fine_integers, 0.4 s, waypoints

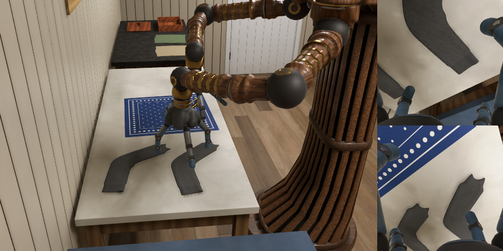R 559 20 925, -1 -1 -100, -31 95 0, 168, tips 0 -94 179, 146 0 158, 0 93 179, -142 0 161. L 609 332 924, -1 0 -100, -97 -24 1, 167, tips 0 94 179, 146 0 157, 0 -93 179, -142 0 161. Base. Camera 588 1584 1689, 0 -88 -47, -100 0 0
55929,1995,92506,4972,-30903,60,16754,0,-9435,17923,14606,1,15750,1,9279,17927,-14212,2,16105,60921,33238,92438,24681,-19344,-44,16729,0,9435,17923,14603,-1,15736,0,-9254,17915,-14212,1,16105,0,0,0

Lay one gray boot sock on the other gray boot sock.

59932,4992,91506,4961,-30976,19,14002,0,-8292,17926,14588,2,15808,1,7481,17922,-14559,2,15778,66923,35234,91438,24735,-19373,44,13965,0,8294,17925,14611,0,15727,0,-7443,17910,-14560,1,15777,-7,24,3
